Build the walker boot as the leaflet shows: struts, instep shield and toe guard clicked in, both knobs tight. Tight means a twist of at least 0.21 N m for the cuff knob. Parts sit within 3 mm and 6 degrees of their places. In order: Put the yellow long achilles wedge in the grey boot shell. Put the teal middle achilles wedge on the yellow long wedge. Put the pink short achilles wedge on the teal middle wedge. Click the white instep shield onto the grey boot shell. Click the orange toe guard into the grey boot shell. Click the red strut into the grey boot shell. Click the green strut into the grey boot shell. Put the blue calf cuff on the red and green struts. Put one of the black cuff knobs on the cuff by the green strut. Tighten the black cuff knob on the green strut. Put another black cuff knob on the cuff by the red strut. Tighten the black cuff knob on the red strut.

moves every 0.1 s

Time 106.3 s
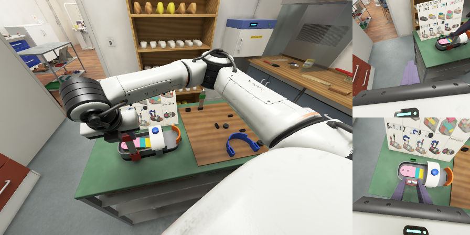C541 R453585318489590541596500526035e525525330 L380563256493565576600500509000e402519132 E465542

R500505500
R500506500
R500506500
R500505500
R500505500
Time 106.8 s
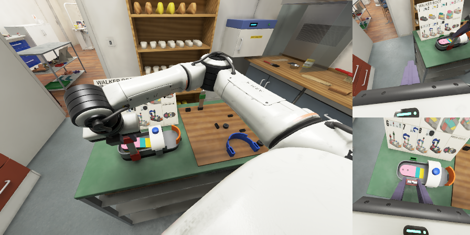C541 R454588318489590541596500527035e525526330 L380563256493565576600500509000e402519132 E465542

R500505500
R500505500
R500505500
R500505500
R500505500
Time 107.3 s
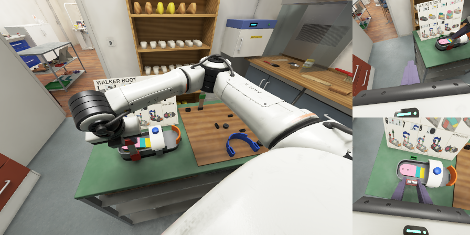C541 R454591318489590541596500527035e525528330 L380563256493565576600500509000e402519132 E465542

R500505500
R500507500
R500510500
R500512500
R500514501
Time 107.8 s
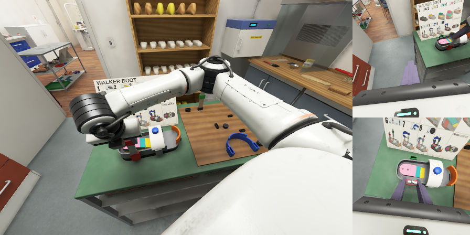C541 R453591318488590542596500526035e524529330 L380563256493564576600500509000e402519132 E465542

R499501501500500500500
R500500500499500499500
hold
R500501500
hold
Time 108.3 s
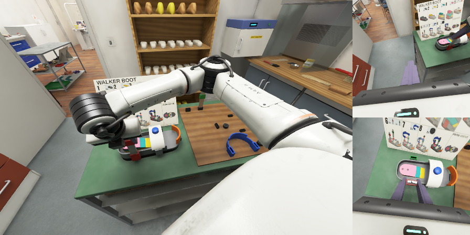C541 R453591318488590542596500526035e525528330 L380563256493565576600500509000e402519132 E465542

hold
R500499500
R500498500
hold
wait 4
R500499499499500499517
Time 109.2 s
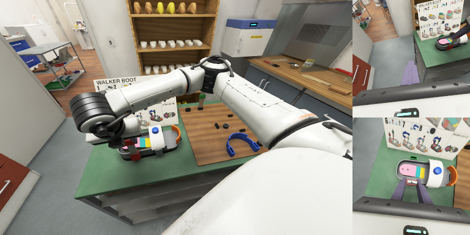C541 R453591318488590542596500526035e525528330 L380563256493565576600500509000e402519132 E465542

hold
R500499499
hold
hold
hold
